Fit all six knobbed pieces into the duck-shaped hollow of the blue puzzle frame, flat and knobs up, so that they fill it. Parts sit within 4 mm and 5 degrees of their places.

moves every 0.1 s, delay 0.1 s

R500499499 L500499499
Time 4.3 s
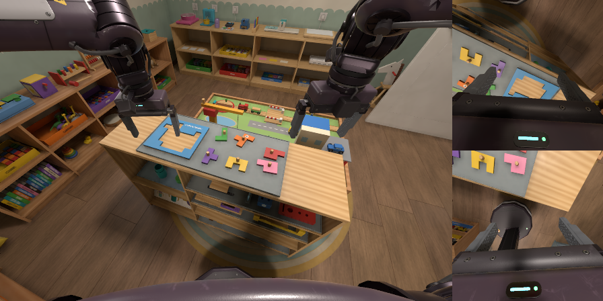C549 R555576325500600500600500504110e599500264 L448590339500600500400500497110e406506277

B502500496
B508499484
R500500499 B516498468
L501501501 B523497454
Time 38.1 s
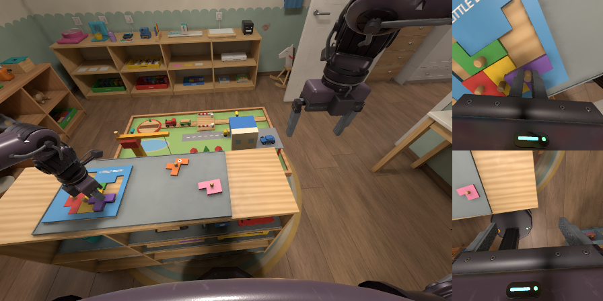C549 R553576327500600500600500504110e595500268 L383648319501600497587498451013e368552256

L499507501
L500509499502500501500
L500507499
hold
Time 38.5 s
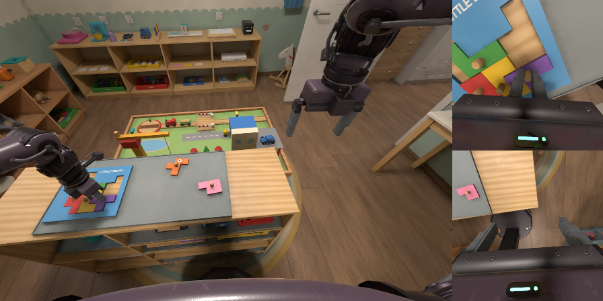C549 R553576327500600500600500504110e595500268 L383650319500600499587500451013e368553255

hold
L499502501500500500516
Le500496498
hold
hold
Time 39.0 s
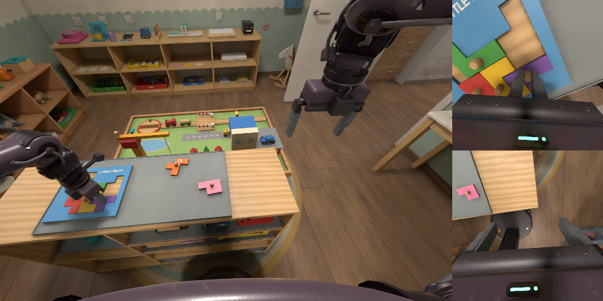C549 R553576327500600500600500504110e595500268 L383651318500600500587500451013e368552254

hold
hold
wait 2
L499492501
L500482501
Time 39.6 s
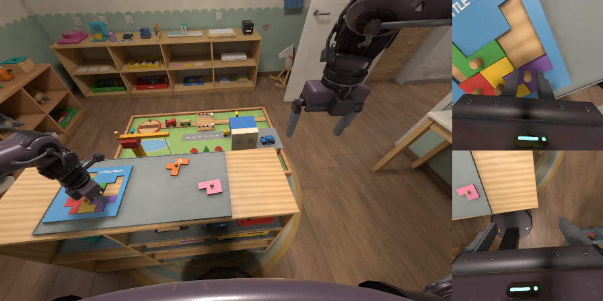C549 R553577327500600500600500504110e595500268 L383651318500600500587500451029e368552255

L506481502500498500500
L514486503500496500500
L528492506499493500500
L541497508499489500500
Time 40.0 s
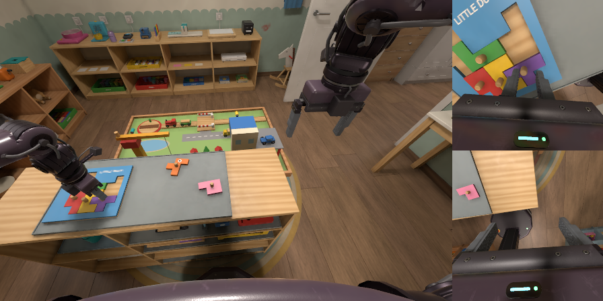C549 R553576327500600500600500504110e595500268 L386643319500600500588501453029e367551253

L553500509500486500500
L561501510500484499500e515493535
L564502510500483499500e519492540
L565502511500482500500e525494544
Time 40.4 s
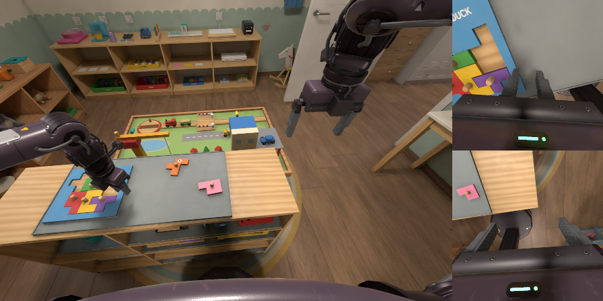C549 R553577327500600500600500504110e595500268 L409642322500600500596500472029e372549265

L565502511500482500500
L564501511500483499500e535496544
L564501510500483499500e541491543
L564501510500483499500e548496542
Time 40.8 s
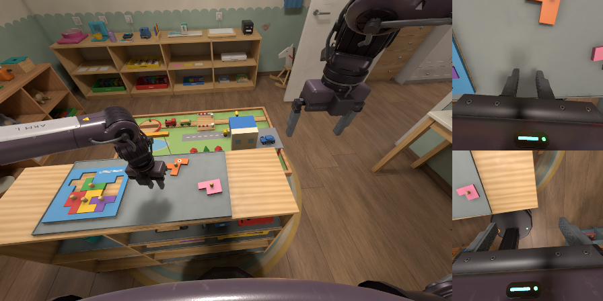C549 R552576327500600500600500504110e594500268 L438641327499600500600501499029e384547284

L564502510500483499500e553493538
L563502510500483499500e555493533
L556501510500485500500
L547502508500487500500
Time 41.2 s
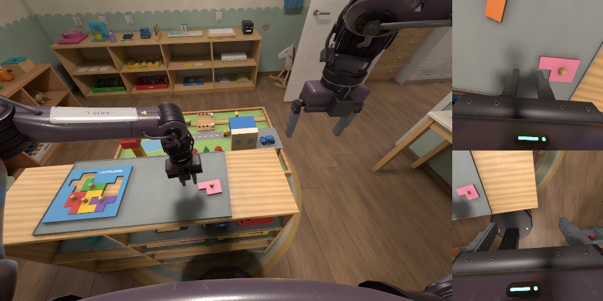C549 R552577327500600500600500504110e594500268 L467642331500600500597500525029e405545300

L532508506500491499500
L518514504500495499500
L507511502
hold
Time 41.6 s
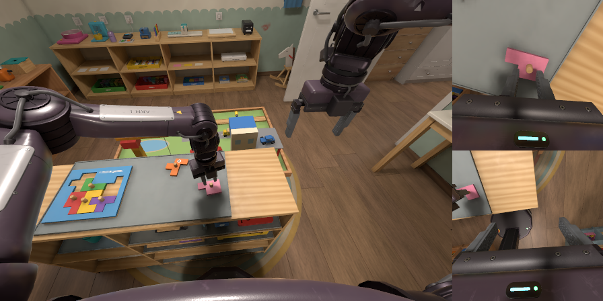C549 R552577327500600500600500504110e594500268 L483645333500600499592500538029e419549306

hold
hold
hold
hold
L499501501500499500500
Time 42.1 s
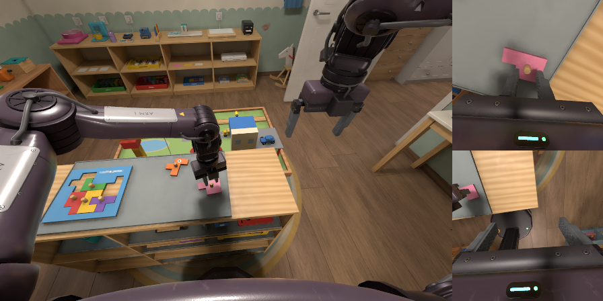C549 R552577327500600500600500504110e594500268 L483645333500600500592500538029e419549306

hold
L499501501
hold
hold
L499510501
